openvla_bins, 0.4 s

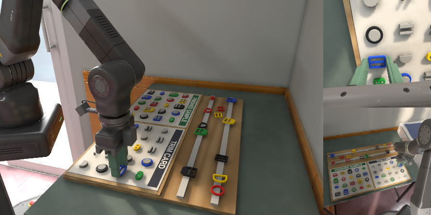R -104 146 635, 1 90 43, 30 -41 86, 33. Camera 439, -2 -90 -43

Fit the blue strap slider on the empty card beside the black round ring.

128 133 131 128 128 128 58
